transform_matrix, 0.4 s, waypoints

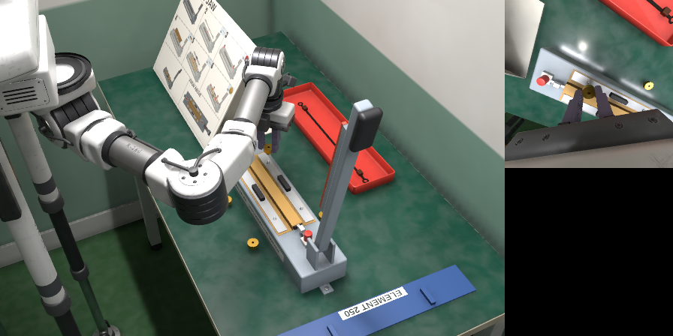R 651 -2 121, 0 1 -100, 77 -63 0, 24. Base. Camera 359 -1028 1055, 17 71 -69, 96 -27 -3
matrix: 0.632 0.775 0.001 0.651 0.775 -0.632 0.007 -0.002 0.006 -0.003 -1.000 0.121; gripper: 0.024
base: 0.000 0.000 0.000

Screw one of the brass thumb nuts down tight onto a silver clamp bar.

matrix: 0.649 0.761 0.002 0.650 0.761 -0.649 0.006 -0.003 0.006 -0.003 -1.000 0.096; gripper: 0.018
